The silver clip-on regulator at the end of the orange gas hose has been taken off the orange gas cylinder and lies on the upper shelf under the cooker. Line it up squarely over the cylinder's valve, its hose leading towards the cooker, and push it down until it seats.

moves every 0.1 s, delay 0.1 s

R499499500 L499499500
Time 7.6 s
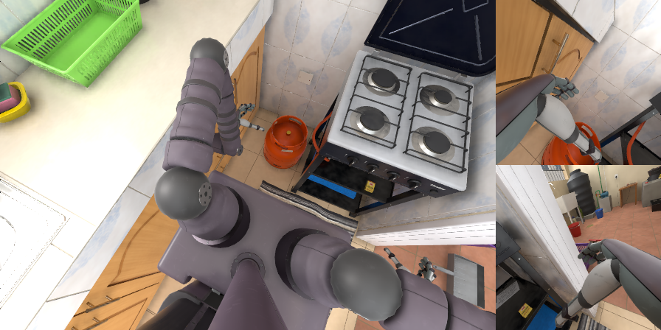C568 R648716244525555580596496473114t515476637i521609641m504609641r487610636l472611618e633602197 L512713394587539531533501406114t515524637i521391641m504391641r487390636l472389618e476605367

Lm500502500
Li498500500m500520499r500512501l500503502
Li496500500m500553482r501549491l498528508
Li495500500m502565459r502571464l501567494
Li496500500m503548444r504559438l505575459
Lr502528451l507545439
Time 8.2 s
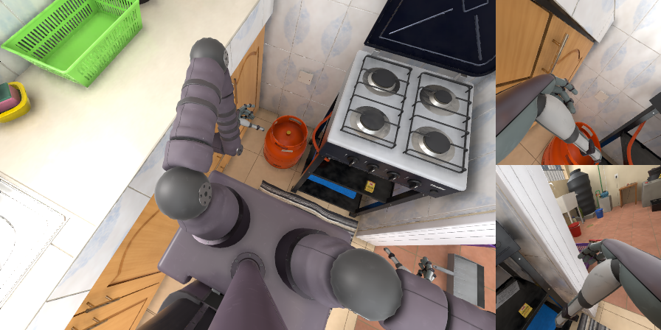C568 R648716244525555580596496473114t515476637i521609641m504609641r487610636l472611618e633602197 L512713394587540531533501406087t515525637i516391641m505454610r489454613l472442621e476605367

Lr502505473l503511454
Lm500501495r500500491l502499484
Lt500499500i500501500r500499495l501499495
L508492497500502500500t500489502i500512500
L522480493500505501500t500486502i500512500
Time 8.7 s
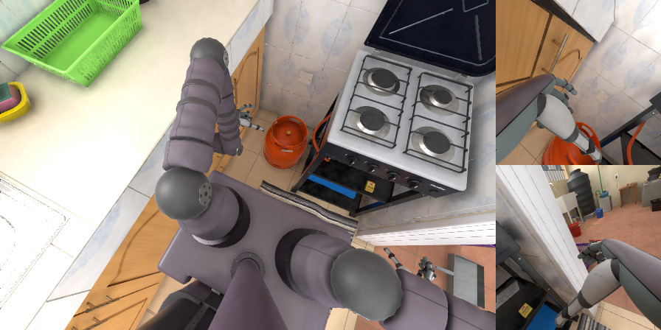C568 R648716244525555580596496473114t515476637i521609641m504609641r487610636l472611618e633602197 L512713394587540531533501406081t515524637i515392641m507465580r491468571l478469564e476605367

L536467489500509502500t500485502i500512500l500499499
L545459486499511503500t500494502i500502500
L550454485499513503500t500490504i500513501m500500497r500500497l500499498e525446484
L551452485499514503500t500499498i500504500m500500499r500501500l500500501
L550449486499515504500t500499500i500511500m500500499r500500499l500500499
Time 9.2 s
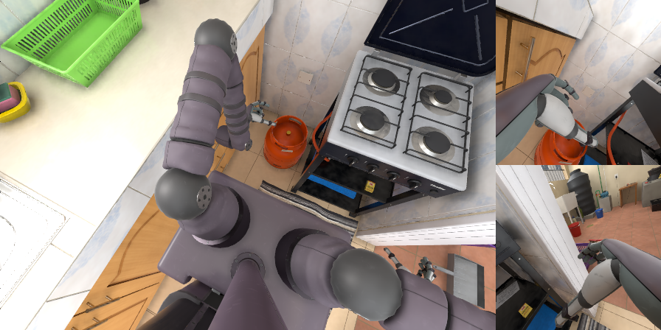C568 R648716244525555580596496473114t515476637i521609641m504609641r487610636l472611618e633602197 L528699389589543519520501402053t515505643i515410641m507465578r491468569l478468562e482591364

L547446488500516504500t500484500i501522497m500500497r500499497l500500497
L544442492500518504500t500501499i500501500m500500501r500500501l500501500
L540439495500520504500t500505497i500489500m500500502l500500502
L535435499500522504500e486439464
L530433502501523504500e478444464
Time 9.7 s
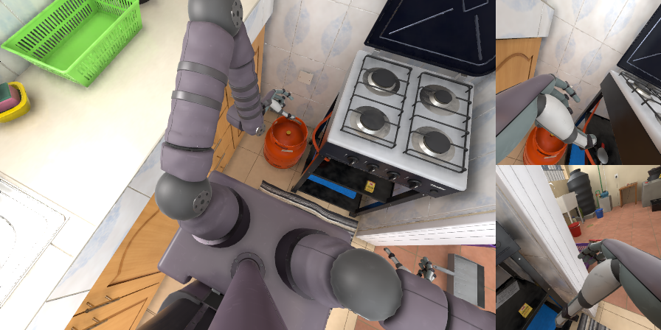C568 R648716244525555580596496473114t515476637i521609641m504609641r487610636l472611618e633602197 L547677384588548497496501400052t515505640i515412641m507465579r491468570l478468562e486566353

L525432505501524504500e471452466
L521432508501525504500e465461470
L518432509501525504500e464470475
L517433510502525504500e467478480
L515437510502523503500e473486486
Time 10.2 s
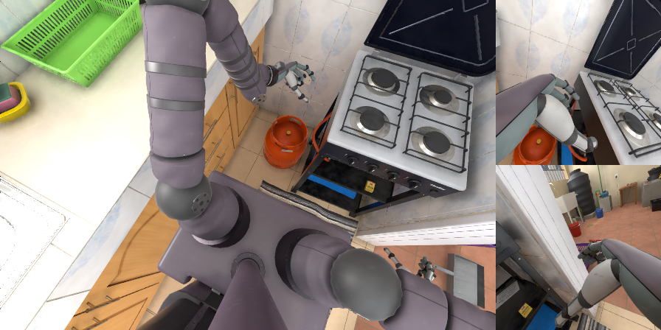C568 R648716244525555580596496473114t515476637i521609641m504609641r487610636l472611618e633602197 L557650385579552468463500407056t515508640i515409641m507465580r491468570l478468563e475547340

L514443509501521503500e482492491
L509458506501516503500
L505475503
hold
hold
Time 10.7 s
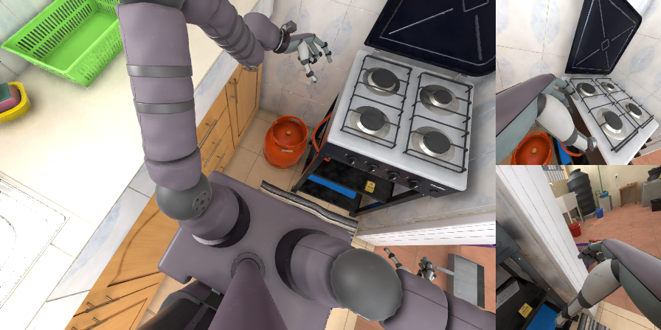C568 R648716244525555580596496473114t515476637i521609641m504609641r487610636l472611618e633602197 L561632387568556452442500418056t515508640i515409641m507465580r491468570l478468563e468543336

hold
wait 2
R500501499 L499501499
R500504499e500505500 L499504499e500505501
R499508499e500510500 L499508499e499510501
R499513500e500514500 L499513500e499515500
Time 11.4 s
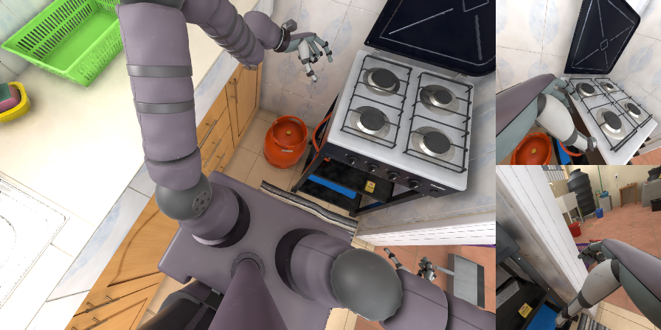C568 R648716244525555580596496473114t515476637i521609641m504609641r487610636l472611618e633602197 L562632387567556452442500419056t515508640i515409641m507465580r491468570l478468563e468543336

R499517500e500518500 L498517500e500519500
R499521500e500522500 L498521500e500522500
R499524500e500526500 L499524499e500525500
R499528500e500530500 L499528499e501528501
R499532500e500533499 L499532499e502530503
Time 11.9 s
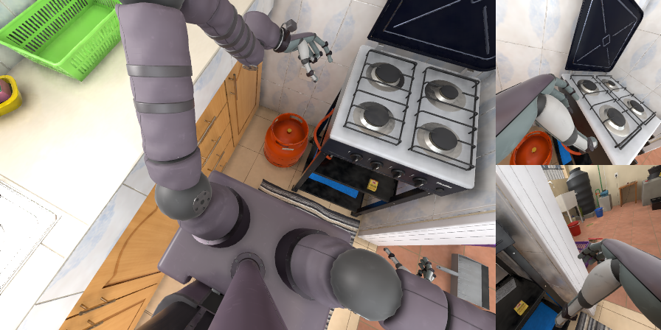C569 R648718244524555580596496474114t515476637i521609641m504609641r487610636l472611618e633604196 L559634386568556453443500418056t515508640i515409641m507465580r491468570l478468563e466545333

R499532499e500533499 L499532500e502530503
R499529499e500530500 L499529500e501529502
R499526499e500527500 L499527500e500528500
R500527500e500528500 L499527499e500528500
R500527500e500528500 L499528499e500528500
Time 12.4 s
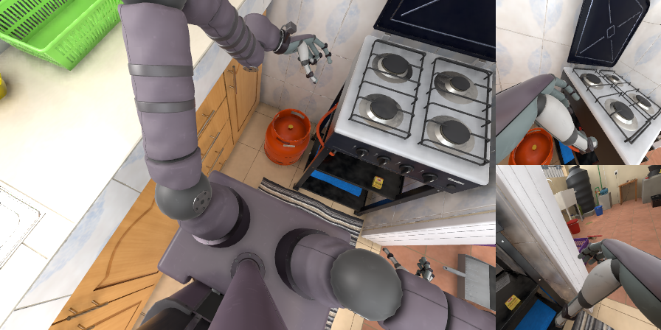C569 R648719246525555580596496473114t515476637i521609641m504609641r487610636l472611618e634605199 L561635389568556452442500418056t515508640i515409641m507465580r491468570l478468563e468545338

R500526500e500527500 L499526499e500528500
R499526500e500527500 L498527500e500528500
R499527500e500528500 L498527500e500528500
R499527500e500528500 L499527500e500528500
R499528499e500529500 L499528499e500528501
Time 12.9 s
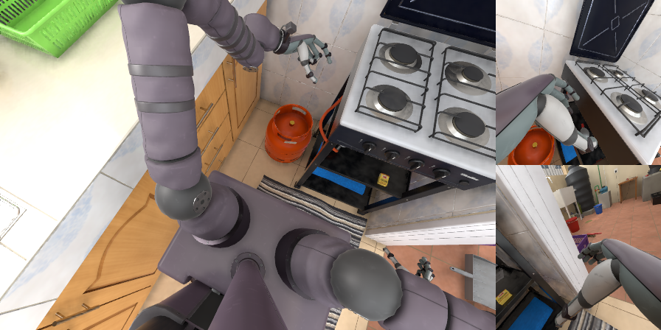C568 R647719242526555579596496471114t515476637i521609641m504609641r487610636l472611618e631605195 L563634387567556451440500420056t515508640i515409641m507465580r491468570l478468563e469544338

R499525499e500526500 L499525499e500527500
R499526499e500527500 L499526499e500527500
R500526500e500527500 L499526500e500527500
R500526500e500528500 L499527500e500528500
R500526500e500527500 L499526500e500528500
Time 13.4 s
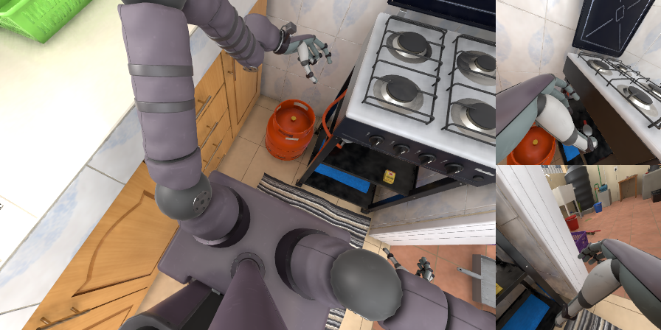C569 R648716244525555580596496472114t515476637i521609641m504609641r487610636l472611618e633602197 L562632388567556451441500419056t515508640i515409641m507465580r491468570l478468563e469542338

R499526500e500527500 L499526499e500528500
R499526500e500527500 L499525499e500527499
R499527500e500528500 L499527499e500528500
R500527500e500528500 L499527500e500528500
R500526500e500527500 L499527500e500528500
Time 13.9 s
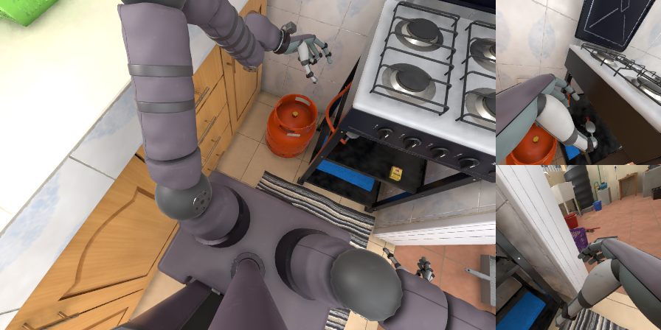C568 R646718241525555580596496473114t515476637i521609641m504609641r487610636l472611618e631605194 L559633384568556452442500418056t515508640i515409641m507465580r491468570l478468563e465545333

R500527500e500528500 L499528500e500528501
R499526499e500528500 L499527500e500528501
R499526499e500527500 L499526500e500527500
R499526500e500528500 L499526500e500527500
R500526500e500527500 L499525499e500527500
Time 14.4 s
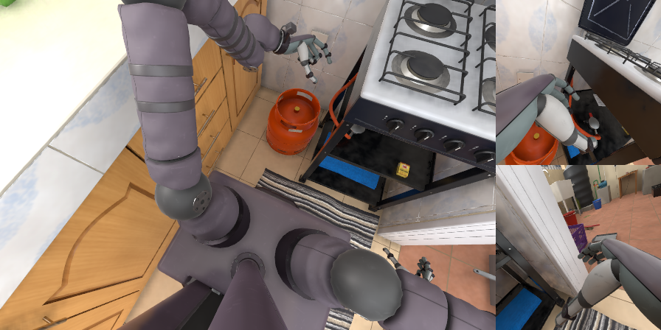C568 R647721247524555580596496474114t515476637i521609641m504609641r487610636l472611618e632607200 L558636389568556453443500418056t515508640i515409641m507465580r491468570l478468563e465546338

R500526500e500527500 L499526499e500527500
R500526500e500527500 L499526499e500527500
R499526500e500527500 L499527500e501527500
R499526500e500527500 L499526500e501527500
R499525500e500526500 L499525500e500527500
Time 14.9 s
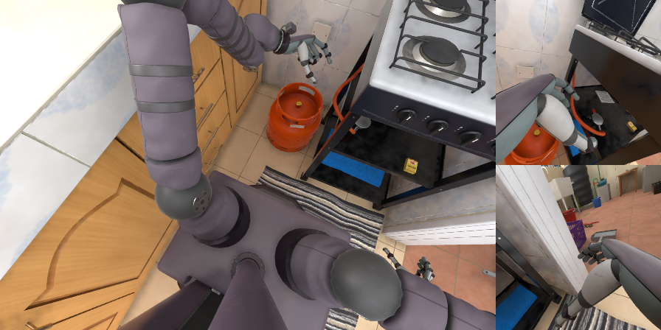C569 R645718242525555580596496473114t515476637i521609641m504609641r487610636l472611618e630604195 L558634385568556452442500419056t515508640i515409641m507465580r491468570l478468563e465544334

R500525499e500526500 L499525500e500527500
R500526499e500527500 L499526500e500527500
R500526500e500527500 L499526499e500527500
R500526500e500528500 L500526499e500527500
R500525500e500527500 L500525499e500527500
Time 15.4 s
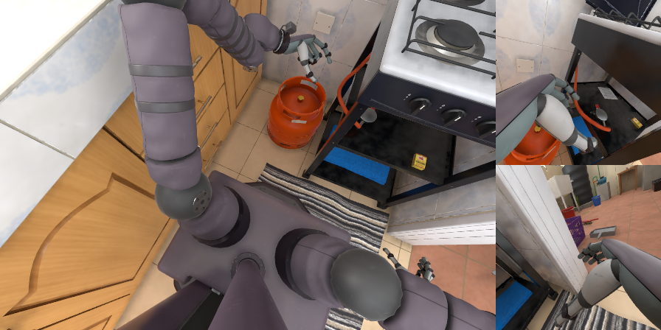C569 R646722244524555580597496474114t515476637i521609641m504609641r487610636l472611618e631608196 L556638385568556453443500418056t515508640i515409641m507465580r491468570l478468563e464548333

R499524500e500526501 L499525500e500527500
R499522500e500523501 L499523500e499526499
R499519500e500520501 L499519500e498524497
R500515500e500516500 L499515500e499519498
R500511500 L499510500e499514499
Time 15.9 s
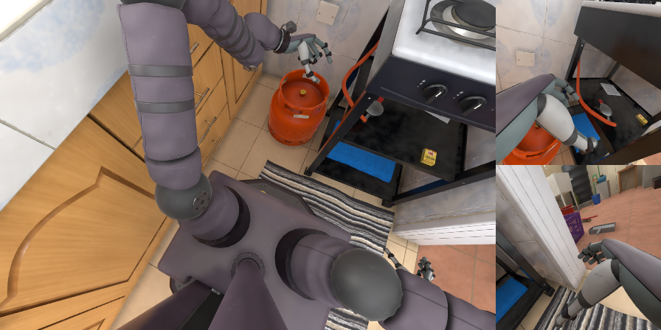C569 R645719245524555580596496474114t515476637i521609641m504609641r487610636l472611618e631606198 L557635387568556453443500418056t515508640i515409641m507465580r491468570l478468563e464547335

R500507500 L499506500
hold
hold
hold
hold
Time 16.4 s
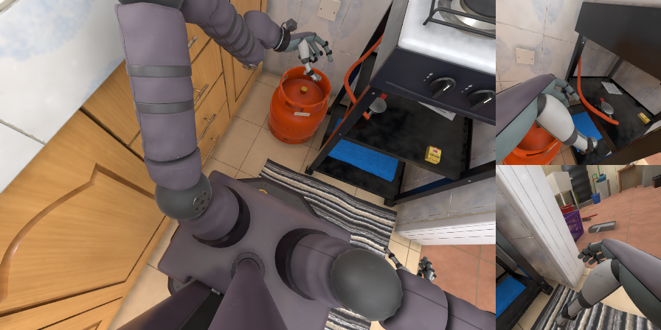C568 R645717244525555580596496472114t515476637i521609641m504609641r487610636l472611618e629603197 L558632387567556452441500419056t515508640i515409641m507465580r491468570l478468563e464543336

L502500500500501500500
L513499500500505500500
L526499500500511500500
L541498501500517500500
L552498502500520500500
L558499501500523500500
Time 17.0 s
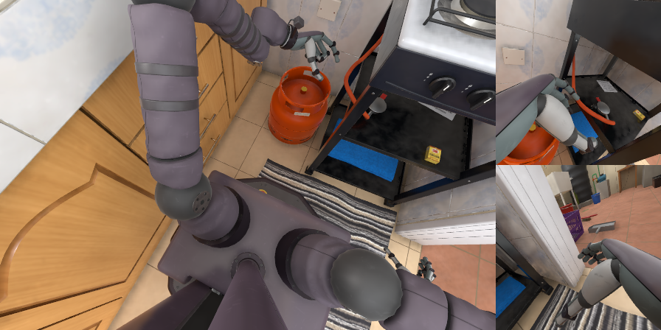C568 R645717244525555580596496472114t515476637i521609641m504609641r487610636l472611618e629603197 L565632387562556445434500425056t515508640i515409641m507465580r491468570l478468563e469547340

L560502500500523500500
L561510499500523500500
L560518497500522500500
L556526495501520500500
L548530494501517500500
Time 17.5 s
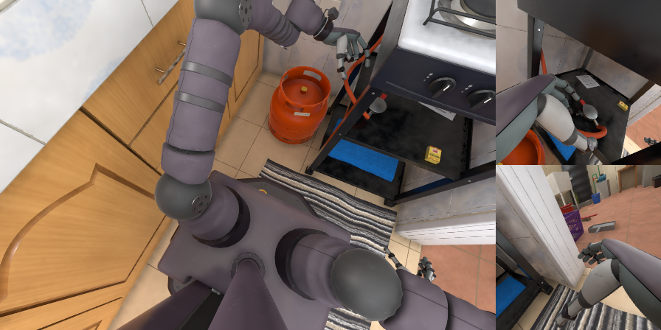C568 R645717244525555579596496472114t515476637i521609641m504609641r487610636l472611618e629603197 L591635386539556427412500453056t515508640i515409641m507465580r491468570l478468563e494570351

L540529494501514500500
L531525495501511500500
L520516496
L510508498
L504502499500501499500
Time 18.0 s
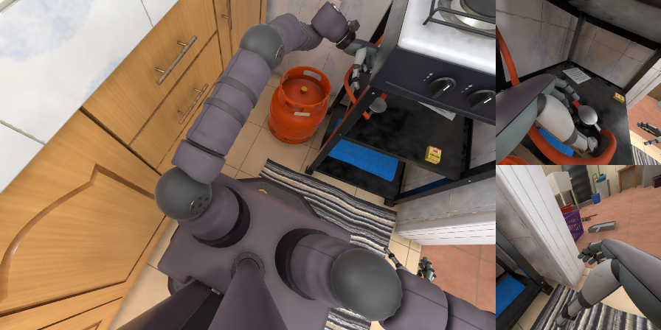C568 R644717244525555579596496472114t515476637i521609641m504609641r487610636l472611618e629603197 L603645384526557422405499468056t515508640i515409641m507465580r491468570l478468563e506588353

hold
L500499500
hold
hold
L509504491502502500500
L519510483503504501500
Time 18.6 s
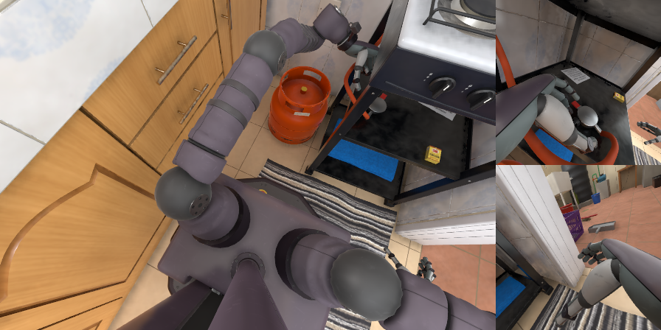C568 R644717244525555580596496472114t515476637i521609641m504609641r487610636l472611618e629603197 L604646384525557422405500469056t515508640i515409641m507465580r491468570l478468563e507590353

L528516475505505501500
L529521473506505502500
L523524478507504502500
L515527484508502502500
L508525491507501502500
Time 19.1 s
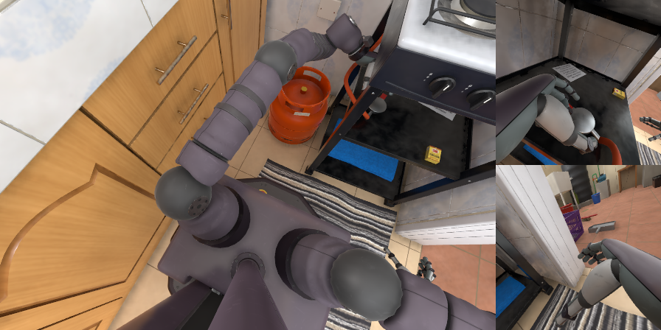C568 R644717244525555580596496472114t515476637i521609641m504609641r487610636l472611618e629603197 L613653375519562424403500475056t515508640i515409641m507465580r491468570l478468563e514594350

L503520495506500501500
L501513497504500501500
hold
hold
hold
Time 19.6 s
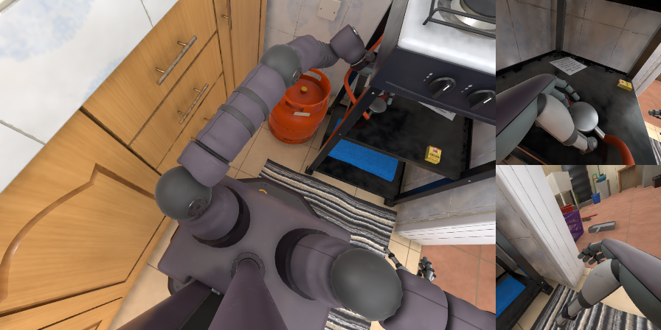C568 R644717244525555580596496472114t515476637i521609641m504609641r487610636l472611618e629603197 L615661373518568429403500476056t515508640i515409641m507465580r491468570l478468563e516595348

L499499500
hold
hold
hold
L499498500
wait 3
Lt500495500i500505500
hold
Lt500495500i500505500
Lt500495500i500505500
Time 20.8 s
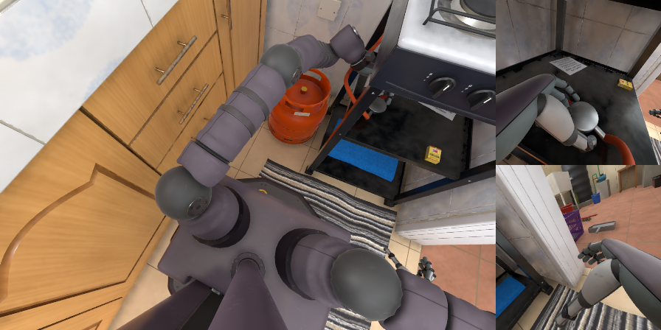C568 R644717244525555580596496472114t515476637i521609641m504609641r487610636l472611618e629603197 L615661373518568429403500476049t515503640i515413641m507465580r491468570l478468563e516594348

Lt500495500i500505500
Lt500496500i500505500
Lt500497500i500505500
Lt500502500i500501500
Lt500490500i500512498m500500498r500499498l500500498
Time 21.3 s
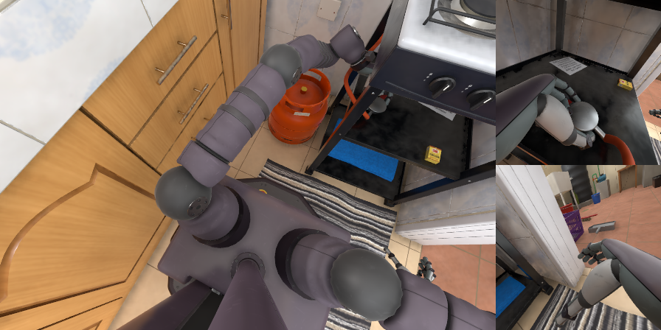C568 R644717244525555580596496472114t515476637i521609641m504609641r487610636l472611618e629603197 L615661373518568429403500476042t515499640i515419641m507465580r491468570l478468563e516594348

Lt501476499i501524495m500500496r500500496l500500497
Lt501467496i502533490m500500496r500500496l500500497
Lt502468496i503532491m500500496r500500496l500500497
Lt502467495i503534490m500500496r500499496l500499497
Lm500500496l500499497
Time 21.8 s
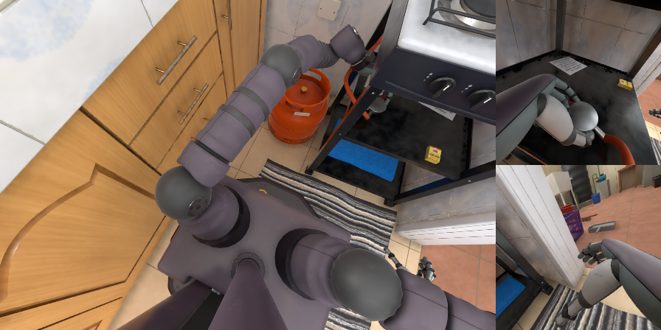C568 R644717244525555580596496472114t515476637i521609641m504609641r487610636l472611618e629603197 L615661373517568429403500476038t515496640i515421640m507465574r491468565l478468559e516594348

Lm500500496r500499497l500499497
L499498500m500500496r500499497l500499497
hold
L498494500m500499497r500499497l500499497
L497487502
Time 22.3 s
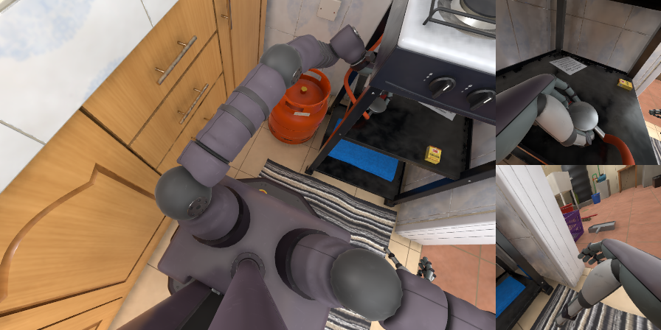C568 R644717244525555580596496472114t515476637i521609641m504609641r487610636l472611618e629603197 L615661373517568429403500476038t515496640i515421640m507465568r491466560l478466554e516594348

L490479507
L479471515m500498498r500498499l499499499e484483506
L467470523
L459474530
L454482533
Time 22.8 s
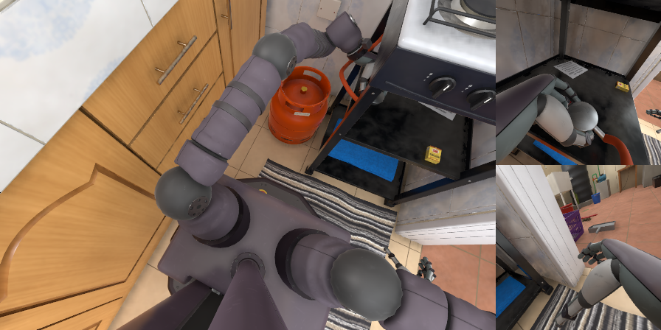C568 R644717244525555580596496472114t515476637i521609641m504609641r487610636l472611618e629603197 L608653378518568429403500476040t514496640i515421640m507462565r491464558l477465552e512589350

L452490535
L456495534503502498500
L466499529508505494500
L474501526513508491500
L479503524517510489500
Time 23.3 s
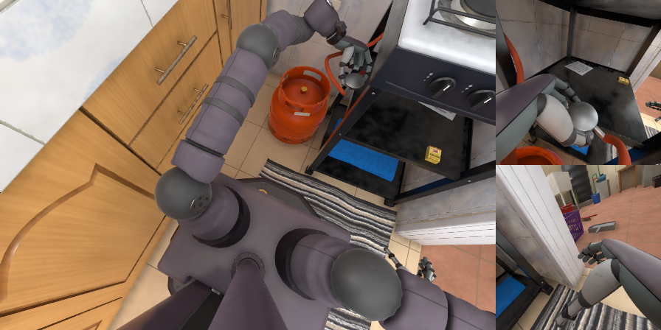C568 R644717244525555580596496472114t515476637i521609641m504609641r487610636l472611618e629603196 L592650392518571432402504478040t514496640i515421640m507462565r491464558l477465552e503588355

L480504524519511488500
L481504523519511488500
L482504522519511488500
L484504520519511488500e486509508
L486504518520511489500
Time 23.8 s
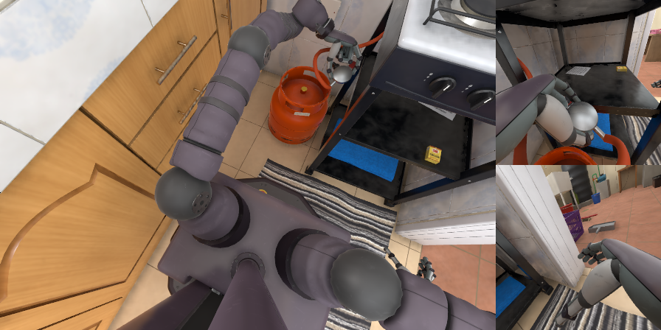C568 R644717244525555580596496472114t515476637i521609641m504609641r487610636l472611618e629603196 L584653403523584451403526499040t514496640i515421640m507462565r491464558l477465552e498591359

L488504516520511489500
L490504513520511489500
L491504511520511490500
L492503509520512490500
L492503509520512491500
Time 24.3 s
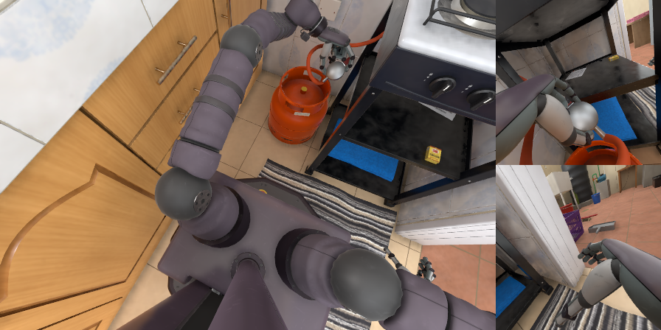C568 R644717244525555580596496472114t515476637i521609641m504609641r487610636l472611618e629603196 L581656409529591469409536521040t515496640i515421640m507462565r491464558l477465552e494592360

L492503508520513492500
L492504507520513494500
L490504506520514496500
L488504506520515498500
L486503506520515500500
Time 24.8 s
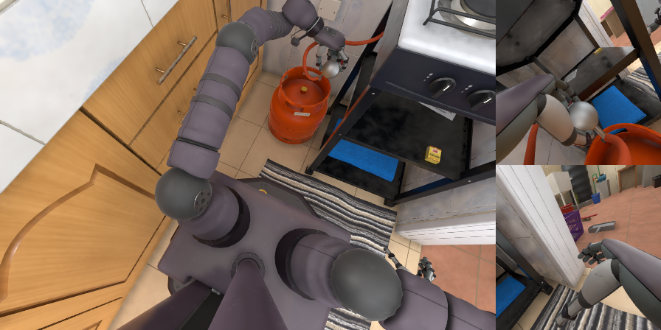C568 R644717244525555580596496472114t515476637i521609641m504609641r487610636l472611618e629603196 L578658413534593489419535547040t515496640i515421640m507462565r491464558l477465552e492590361

L486503505520515503500
L486502504518515505500
L487502502516514506500
L489501502512510505500
L493499501507506504500
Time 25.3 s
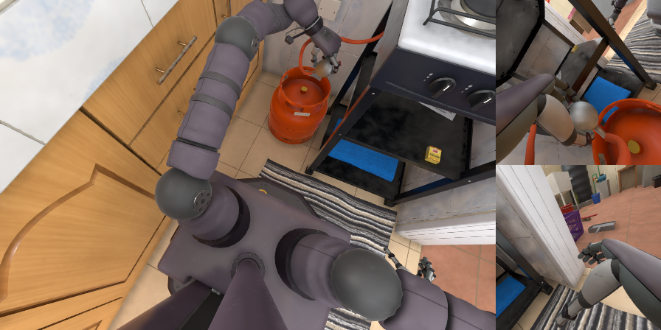C568 R644717244525555580596496472114t515476637i521609641m504609641r487610636l472611618e629603196 L573660416529595507430517569040t516496640i515421640m507462565r491464558l477465552e492587360

hold
hold
hold
L496500501504503502500
L493501501508507504500
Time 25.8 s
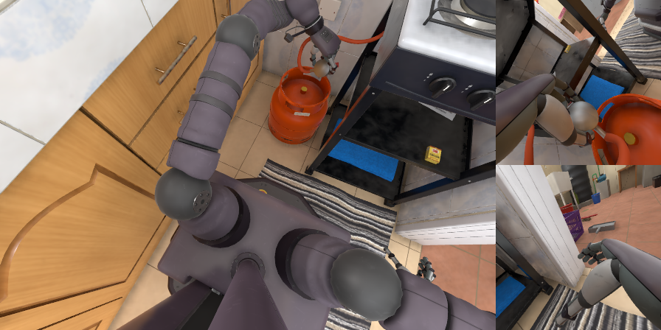C568 R644717244525555580596496472114t515476637i521609641m504609641r487610636l472611618e629603196 L571661417527596510433511573040t516496640i515421640m507462565r491464558l477465552e492585359

L490502502511511507500
L488502502513513510500e515491491
L487502502514515512500e522490488
L487501502514516513500e527489484
L487501502513516514500e529492483
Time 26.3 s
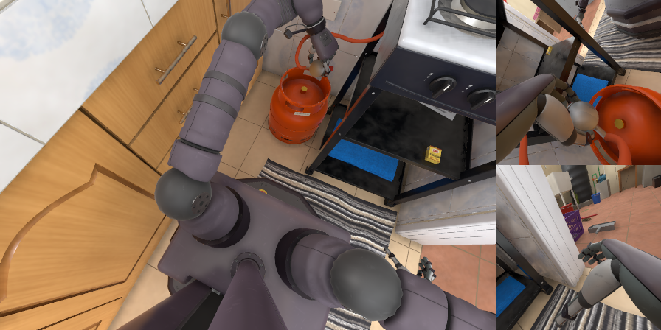C568 R644717244525555580596496472114t515476637i521609641m504609641r487610636l472611618e629603196 L567662418518596521445492583040t516496640i515421640m507462565r491464558l477465552e496583356

L487502503513516514500e528494484
L487502503512516515500e526497484
L487502503511516515500e527500484
L487502503510517516500e527504484
L487502503510517516500e527504484
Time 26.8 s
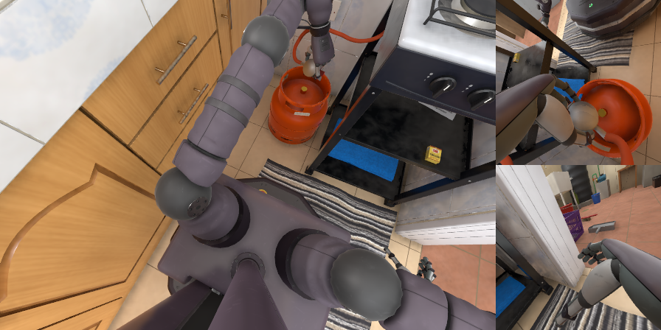C568 R644717244525555580596496472114t515476637i521609641m504609641r487610636l472611618e629602197 L561664420506594535469469590040t516496640i515421640m507462565r491464558l477465552e507580350

L487502503509517516500e527507484
L487502503508518516500e526508484
L487503503507518516500e524510485
L487503503506518516500e523511485
L487503503506519516500e522511485
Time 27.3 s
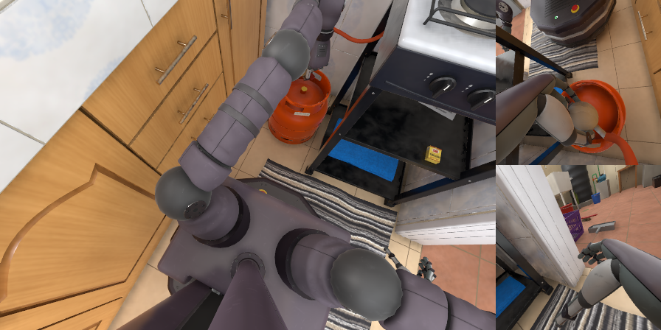C568 R644717244525555580596496472114t515476637i521609641m504609641r487610636l472611618e629602197 L555665422496589545500455589040t516496640i515421640m507462565r491464558l477465552e517583344

L488503502505519515500t500468495e524512484
L489503502504520514500e523512483
L490504502504521514500e523511482
L492504501504522513500e524510479
L495504501504522511500e522507478
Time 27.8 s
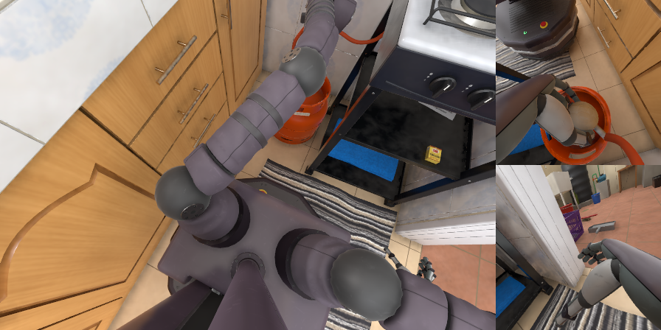C568 R644717244525555580596496472114t515476637i521609641m504609641r487610636l472611618e629602197 L550668424492584553537453580040t516496640i515421640m507462565r491464558l477465552e528588335

L498505499503523509500e521505477
L501505499503523508500e520504474
L503505498504524506500t498468495i503534491e520500473
L504505498504524505500e517497472
L505506497505525504500e518497470
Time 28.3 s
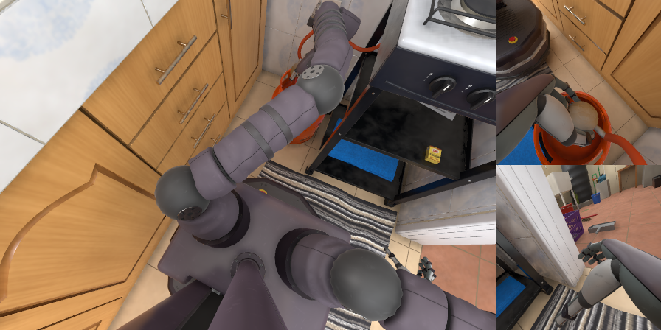C568 R644717244525555580596496472114t515476637i521609641m504609641r487610636l472611618e629603197 L551670424501581558565455561039t515495640i515420640m507462565r491464558l477465552e535589325

L506506497505525504500e517499469
L506506496506524504500e516498470
L506505497507524505500
L506505497507524505500e513499472
L506505497508524505500e512499473
